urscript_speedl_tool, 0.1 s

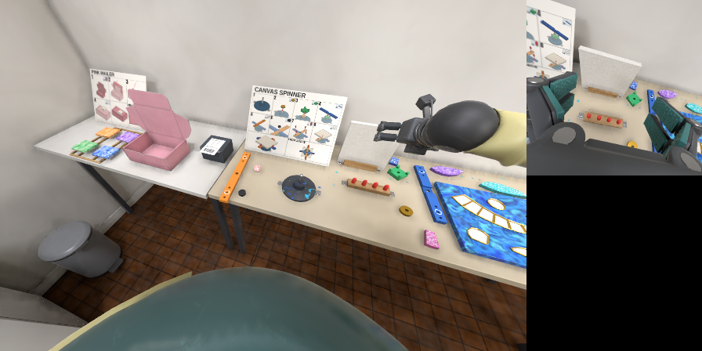R 411 308 455, 28 60 75, 94 0 -35, 112. Base. Camera 575, 0 72 69, 100 0 0

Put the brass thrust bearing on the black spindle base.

speedl(in_tool([-0.169, 0.204, 0.113, -0.07, -0.46, 0.05]), a=5)
rq_move(0)
set_base([0.000, 0.000, 0.00])
